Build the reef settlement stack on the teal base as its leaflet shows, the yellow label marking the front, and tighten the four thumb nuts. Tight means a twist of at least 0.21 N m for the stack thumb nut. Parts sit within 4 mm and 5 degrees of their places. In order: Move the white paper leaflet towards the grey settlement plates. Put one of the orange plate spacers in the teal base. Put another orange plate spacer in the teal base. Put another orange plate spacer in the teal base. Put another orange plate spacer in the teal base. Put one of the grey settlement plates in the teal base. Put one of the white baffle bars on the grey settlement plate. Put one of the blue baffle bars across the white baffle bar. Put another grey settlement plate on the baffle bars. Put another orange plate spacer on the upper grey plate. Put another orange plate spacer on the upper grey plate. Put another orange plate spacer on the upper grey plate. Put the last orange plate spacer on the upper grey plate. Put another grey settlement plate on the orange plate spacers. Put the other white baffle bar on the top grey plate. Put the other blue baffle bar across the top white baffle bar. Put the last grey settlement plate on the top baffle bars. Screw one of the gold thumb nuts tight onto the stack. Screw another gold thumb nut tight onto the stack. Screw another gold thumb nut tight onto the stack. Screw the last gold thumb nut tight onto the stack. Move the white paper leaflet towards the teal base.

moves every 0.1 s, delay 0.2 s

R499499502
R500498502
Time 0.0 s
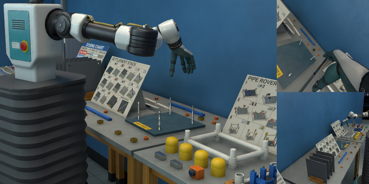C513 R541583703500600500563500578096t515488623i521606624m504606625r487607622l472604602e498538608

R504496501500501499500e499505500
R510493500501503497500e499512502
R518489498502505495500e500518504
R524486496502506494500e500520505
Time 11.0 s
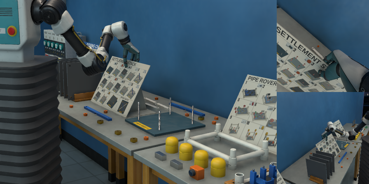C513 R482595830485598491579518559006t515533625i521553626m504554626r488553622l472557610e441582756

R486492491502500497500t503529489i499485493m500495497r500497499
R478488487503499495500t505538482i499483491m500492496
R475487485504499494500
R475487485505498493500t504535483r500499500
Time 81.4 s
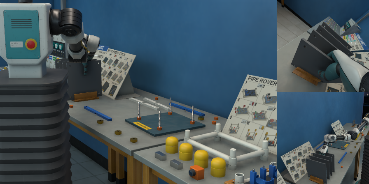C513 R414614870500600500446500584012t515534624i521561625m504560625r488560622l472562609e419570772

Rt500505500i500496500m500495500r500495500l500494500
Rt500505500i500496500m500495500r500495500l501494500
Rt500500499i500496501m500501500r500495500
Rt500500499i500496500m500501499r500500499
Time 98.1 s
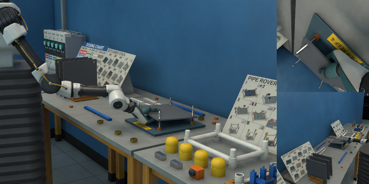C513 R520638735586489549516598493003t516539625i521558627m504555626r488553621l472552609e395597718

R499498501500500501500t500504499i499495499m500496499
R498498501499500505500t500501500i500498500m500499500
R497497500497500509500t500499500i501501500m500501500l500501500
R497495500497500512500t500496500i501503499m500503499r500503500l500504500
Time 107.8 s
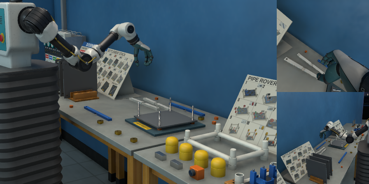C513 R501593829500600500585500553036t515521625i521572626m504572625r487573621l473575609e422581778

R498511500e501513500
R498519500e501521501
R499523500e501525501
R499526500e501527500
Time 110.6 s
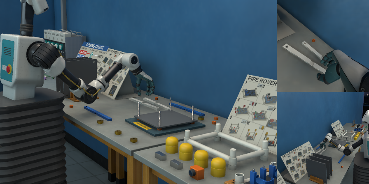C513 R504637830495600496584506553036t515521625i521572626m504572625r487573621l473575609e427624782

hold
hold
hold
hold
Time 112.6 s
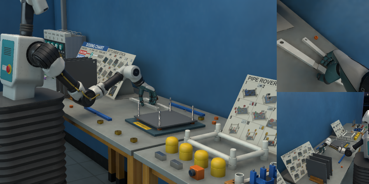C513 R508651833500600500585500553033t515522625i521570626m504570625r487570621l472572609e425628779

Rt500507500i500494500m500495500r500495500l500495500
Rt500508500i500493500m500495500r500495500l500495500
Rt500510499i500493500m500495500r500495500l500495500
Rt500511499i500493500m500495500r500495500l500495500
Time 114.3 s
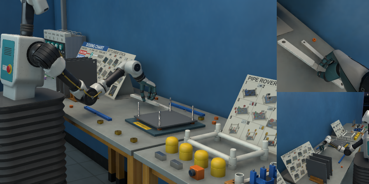C513 R510640830497600498581504559015t515528626i522558626m504558625r487557622l473553609e433623777

R523461451499481505500
R522464449500480503500
R520469446501481501500
R518473444501482501500
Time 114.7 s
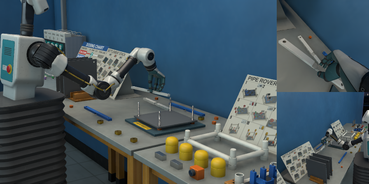C513 R520624811491599492563512577015t515528626i522558626m504558625r487556622l473553609e451613763

R515478441501484501500t500518495i499489496r501496498
R513483439502486501500
R511489437503489502500
R509493436503491502500
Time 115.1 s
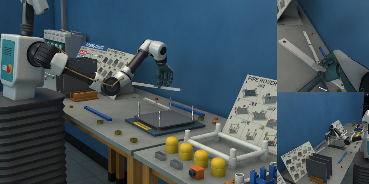C513 R527615787491599491542512590015t515528626i522558626m504558625r487556622l473553609e462606743

R508496436504491500500
R508499438505491498500
R508500440505492496500
R507503444504492494500
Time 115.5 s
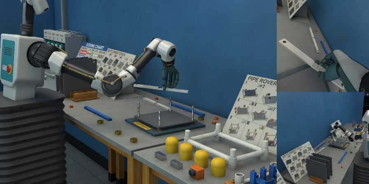C513 R532613761492600495529507595015t515528626i522558626m504558625r487556622l473553609e464600720

R505508459503494494500
R502513477502497496500t499518495r500497499
R500510491
hold
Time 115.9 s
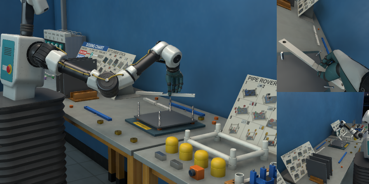C513 R535616742499600500520500598015t515528626i522558626m504558625r487556622l473553609e460596704

hold
hold
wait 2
R497498500
hold
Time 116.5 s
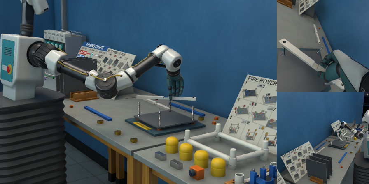C513 R536618740500600500520500598015t515528626i522558626m504558625r487556622l473553609e460597703

hold
hold
R498502501499499499500
R497506501499499498500
R497508501499499498500t498518495r501496498
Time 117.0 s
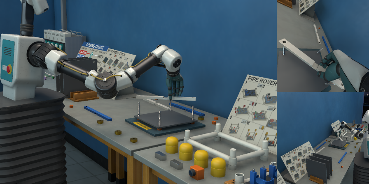C513 R535618740500600500519500598015t515528626i522558626m504558625r487556622l473553609e460597703

R497506500
R498505500500500499500
R498505500
hold
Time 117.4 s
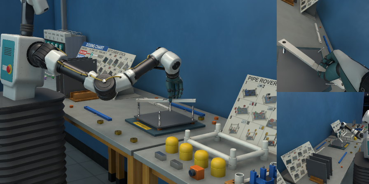C513 R535622741502600499518501598015t515528626i522558626m504558625r487556622l473553609e458598701

hold
R498498500
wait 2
R498492500
R498486500
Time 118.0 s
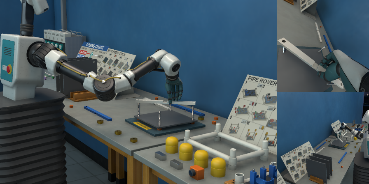C513 R535624741502600499518500598015t515528626i522558626m504558625r487556622l473553609e458599701

R498487500
hold
hold
hold
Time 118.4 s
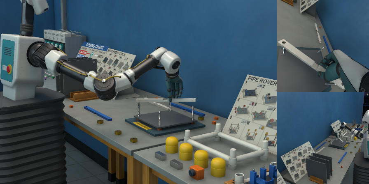C513 R535621741503600499518500598015t515528626i522558626m504558625r488556622l473553609e459598701

R499501501501501500500
R499504501501502500500
R499506500
R498506500
hold
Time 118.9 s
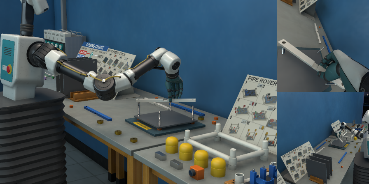C513 R535622741502600500520500598015t515528626i522558626m504558625r488556622l473553609e458598700

R498500500
hold
hold
R499501500500500501500
R499505500500500503500
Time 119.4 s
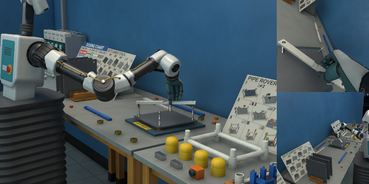C513 R535624741502600500520500598015t515528626i522558626m504558625r488556622l473553609e458599700

R499511500
R499515500500500502500
R498520500
R498522500
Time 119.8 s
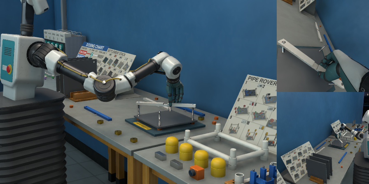C513 R535629741499600500520500598015t515528626i522558626m504558625r488556622l473553609e458600702

R498523500
R498521500
R498517500501500501500
R499511500
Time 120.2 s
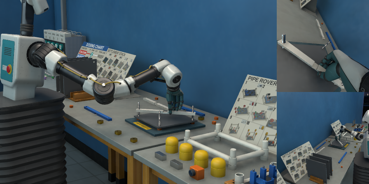C513 R535639741498600500520500598015t515528626i522558626m504558625r488556622l473553609e457604703

R499504500500501501500
hold
R498498500500500500500
hold
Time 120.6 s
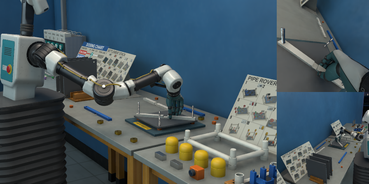C513 R536642741497600501521500598015t515528626i522558626m504558625r488556622l473553609e457605704

hold
Rt499509498i499495499m500499500r500498499
Rt499500500i500499500m500499500r500499500
R498497500t500498500i500502500m500502500r500502500l500502500
Rt500496500i500504500m500504500r500504500l500505500
Rt500492499i500516500m500511500r500513500l500516500
Ri500514499m500512500r500511500l500517500
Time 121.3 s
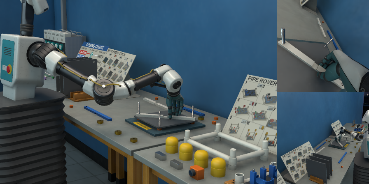C513 R535642741497600501520500598019t515525626i521559627m504559625r487558622l473554609e457605704

Rt500498499i500508499r500510500l500513500
Rt500502499l500507500
Rm500501500
Ri500499500l500502500
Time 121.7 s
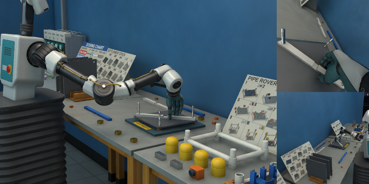C513 R535642741497600501520500598036t515521624i521572626m504572625r487571622l473572609e457605704

Rt500501500
hold
R499494500
R498487500
R498475500500500499500
R498462500500500498500
R498454500499500498500
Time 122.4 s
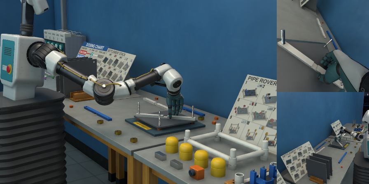C513 R536640741497600501520500598035t515522624i521571626m504572625r487572622l473574609e457604704

R497457501499500498500
R498469500
R498484500
hold
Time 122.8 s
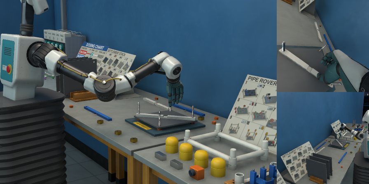C513 R535623741500600500520500598034t515522624i521571626m504572625r487572622l473574609e459598702

hold
hold
B498506495
B496517485
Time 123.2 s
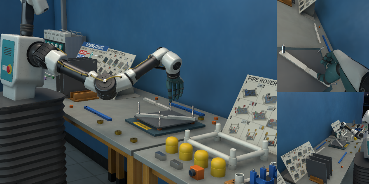C513 R536621741500600500520500598034t515522624i521571626m504572625r487572622l473574609e459598703

B494529474
B491540464
B489550456
B488557449
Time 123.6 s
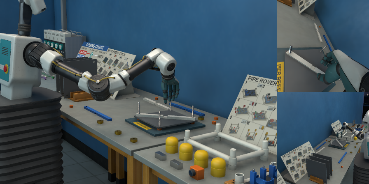C513 R525621735500600500527500596034t515522624i521571626m504572625r487572622l473574609e446598701

B488561444
B487564442
B487564443
B488562444
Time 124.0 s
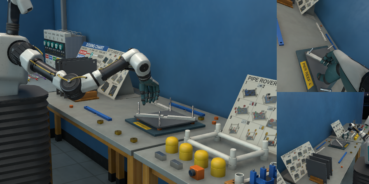C513 R498621724500600500542500591034t515522624i521571626m504572625r487572622l473574609e415598704

B489556449
B490550455
B491540464
B493529474
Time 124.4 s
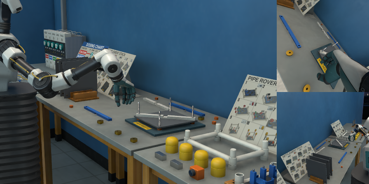C513 R471621718500600500555500583034t515522624i521571626m504572625r487572622l473574609e387598711

B496517485
hold
hold
hold
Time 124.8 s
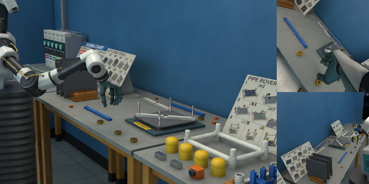C513 R462621717500600500560500580034t515522624i521571626m504572625r487572622l473574609e377598715

hold
hold
hold
hold
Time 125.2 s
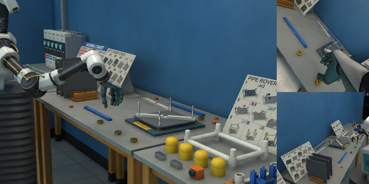C513 R462621717500600500560500580034t515522624i521571626m504572625r487572622l473574609e377598714

hold
hold
hold
R497503516499502502500t500499500i500501500m500501500r500501500l500501500
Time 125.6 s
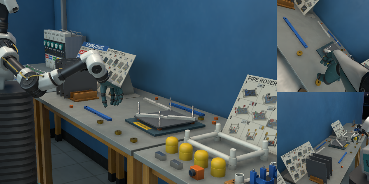C513 R462621717500600500560500580034t515522624i521571626m504572625r487572622l473574609e377598714

R495509533498504505500
R493514550496506507500
R492516558496507507500
R489517562496508504500
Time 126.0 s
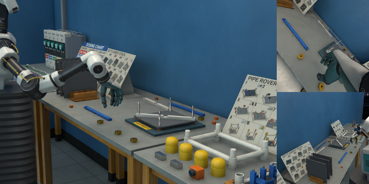C513 R461624725495600498562504578036t515521624i521572626m504572625r487572622l473574609e377601715

R487517562497509502500
R484515561498509500500
R481515561499510498500
R478514561501511495500
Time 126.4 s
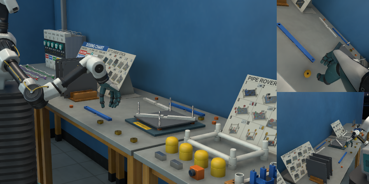C513 R456633752489599494572512568036t515521624i521572626m504573625r487573622l473575609e375618728

R477513558502511493500
R478510550503510493500
R481507539504508494500
R488503522
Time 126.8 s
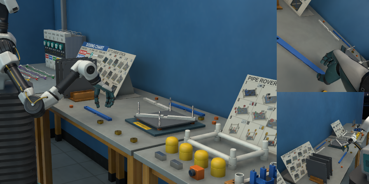C513 R448638776497600497582504557036t515521624i521572626m504573625r487573622l473575609e368635746

R495500508501501499500
hold
hold
hold
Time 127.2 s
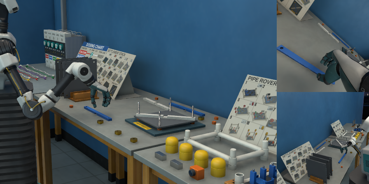C513 R445640781500600500585500553036t515521624i521572626m504573625r487573622l473575609e364639752

R500510500
R500522500
R500529500
R499525500500501499500
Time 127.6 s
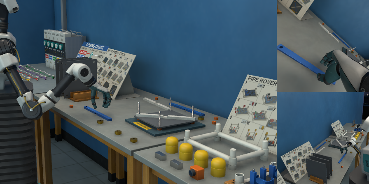C513 R445644781500600500584500554036t515521624i521572626m504573625r487573622l473575609e362640752

R499515500
hold
hold
Rt500505500i500494500m500495500r500494500l500496500
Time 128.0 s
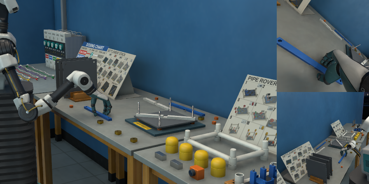C513 R446651781500600500585500553036t515521624i521572626m504573625r487573622l473575609e358642753

hold
Rt500505500i500493500m500495500r500494500l500495500
Rt500504500i500493499m500495500r500494500l500495500
Rt500504500i500493499m500495500r500494500l500495500
Rt500504500i500493500m500495500r500494500l500495500
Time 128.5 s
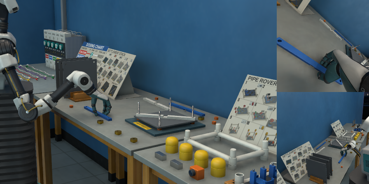C513 R446651781501600500585499553026t515526624i521567626m504567625r487566622l473570609e358642753

Rt500504500m500495500r500494500l500495500
Rt500500499m500495500r500494500l500495500
Rt500500499i499500500m500495500r500499499l500495500
Rt500502500i499498500m500499500r500498499l500494500
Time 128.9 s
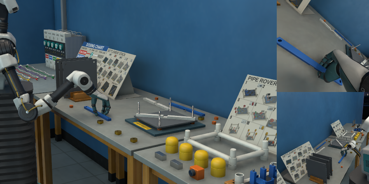C513 R446651781500600500585500553018t515528625i522561626m504561626r487560622l473563609e359642753

Rt500508499i499496499m500500499r501498499l500494500
Rt501513498i500494498m500500499r501499500
R499497500t501515496i500493497m500498498r501498499
R499485501m500497499
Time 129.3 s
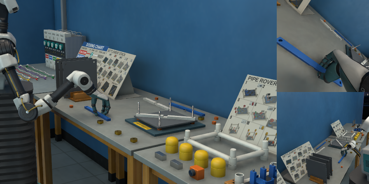C513 R446651781501600500585499553017t515528625i521560626m504560625r487558622l473556609e358642753

R502471499500501501500i500492498m500496499
R513462490499506504500t500512497
R527461479498512507500i499490497
R537465471497517508500
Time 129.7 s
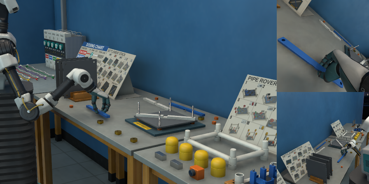C513 R446644780499600500586501552015t516529624i521560626m504559625r488558621l473555609e365639752

R541469466497519506500
R542473464497519503500
R542475463496518501500
R541475462496519499500
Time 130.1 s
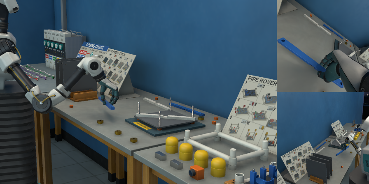C513 R459633770490599498594511534015t516529625i521559626m504559625r488558621l473555609e379629753

R540475461497519498500
R538474460498520498500
R536473459498520498500
R535475457499520495500t499513496i500492497r499500500
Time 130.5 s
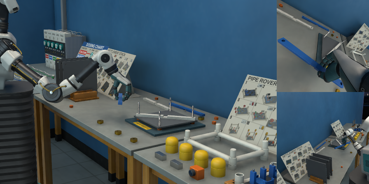C513 R479622752488599497599512504015t516529625i521559626m504559625r488558621l473555609e395611755

R534479458499519493500
R529485461499517491500
R522489469499514491500
R511494482500508493500
